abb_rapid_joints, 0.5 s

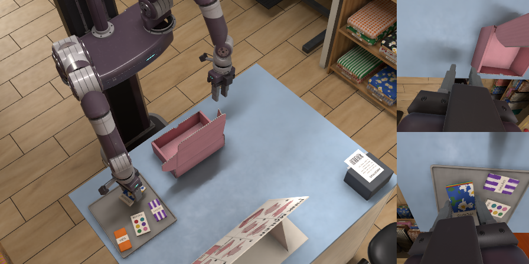R joints 13 56 4 94 -1 26 -114, 486 -291 55, -1 0 -100, 98 20 -1, 55. L joints 8 29 15 116 39 21 -44, 417 188 137, 9 -21 -97, -1 -98 21, 34. Torso joints 766. Base. Camera 1298 -513 1584, -46 31 -83, 63 77 -7
T_ROB_R: MoveAbsJ [13.4,56.2,3.7,93.9,-0.8,26.5,-114.2], vmax, fine, tool0;
T_ROB_R: g_MoveTo 54.7;
T_ROB_L: MoveAbsJ [7.8,28.8,15.3,115.8,38.9,20.5,-44.3], vmax, fine, tool0;
T_ROB_L: g_MoveTo 34.0;
Set_torso [765.6];
Set_base [0.0,0.0,0.0];

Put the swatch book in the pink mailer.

T_ROB_R: MoveAbsJ [12.0,50.9,3.4,97.3,-0.6,28.6,-106.1], vmax, fine, tool0;
T_ROB_R: g_MoveTo 44.7;
Set_base [0.0,-0.2,0.0];
